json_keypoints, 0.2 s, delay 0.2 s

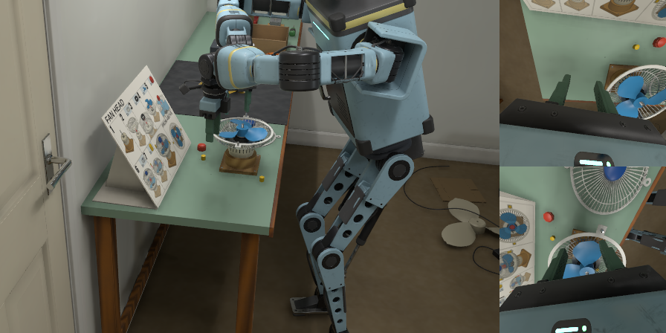R 387 -29 162, 0 0 -100, -98 -19 0, 60. L 491 180 179, 0 1 -100, -44 -90 -1, 45. Base. Camera 733 1821 991, -19 -86 -48, -98 18 6
{"right": {"points": [387.6, -28.9, 282.1, 426.2, -21.0, 161.9, 347.9, -36.2, 162.2]}, "left": {"points": [491.1, 178.8, 299.0, 476.6, 150.4, 178.8, 505.6, 208.8, 179.2]}, "base": [0.0, 0.0, 0.000]}

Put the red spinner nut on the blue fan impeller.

{"right": {"points": [381.3, -77.4, 276.6, 408.4, -48.2, 156.6, 353.5, -106.0, 156.6]}, "left": {"points": [513.2, 92.1, 267.0, 500.8, 62.3, 146.9, 526.1, 122.4, 147.1]}}
